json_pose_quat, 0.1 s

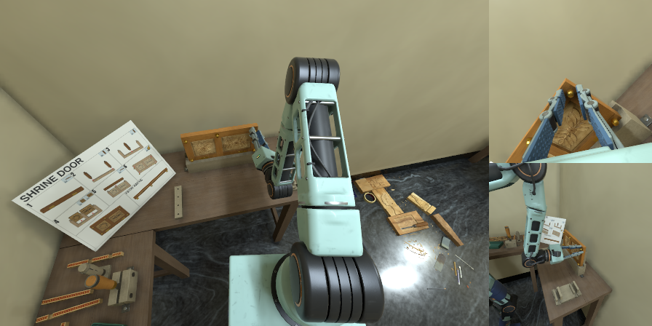R 590 65 204, 98 21 -6, 13 -76 -64, 26. Base. Camera -6 133 795, 60 -2 -80, -3 -100 0
{"arm": {"position": [0.590, 0.065, 0.204], "rotation": [0.301, -0.707, 0.173, -0.616], "gripper": 0.026}, "base": [0.000, 0.000, 0.000]}

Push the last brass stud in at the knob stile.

{"arm": {"position": [0.582, 0.064, 0.204]}}
